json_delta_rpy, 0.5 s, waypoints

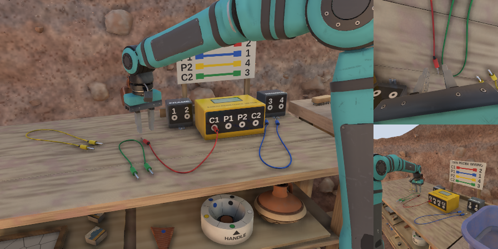R 486 535 61, 5 4 -100, -64 77 0, 32. Camera -267 306 355, 93 11 -35, 10 -99 -5

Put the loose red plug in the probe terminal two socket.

{"arm": {"position": {"x": 0.4, "y": 1.5, "z": -31.4}, "rotation": {"roll": -1.2, "pitch": 1.8, "yaw": 1.3}, "grip": 0.16}}
